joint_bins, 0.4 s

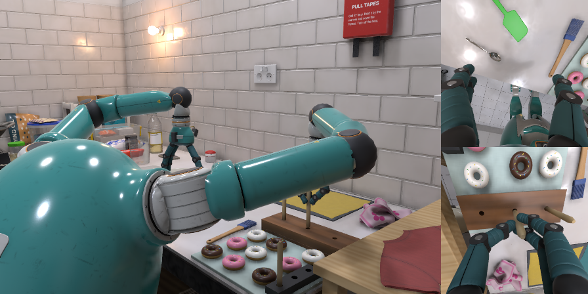R joints 120 75 -74 83 106 -95 -37, 581 -274 896, -3 10 -99, 28 96 9, 0, tips 0 -6 144, 12 12 147, -12 4 145. L joints 131 64 -76 100 -72 97 -24, 509 134 940, 0 0 -100, 0 -100 0, 126, tips 0 75 145, 12 -74 147, -12 -74 147. Torso joints 325. Base. Camera -410 -654 1246, 81 56 -19, 57 -82 -2

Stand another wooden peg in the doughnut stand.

127 126 128 123 130 125 126 0 128 128 128 128 128 128 128 128 128 128 128 128 128 128 128 128 255 128 128 128 128 128 128 128 128 128 128 128 128 128
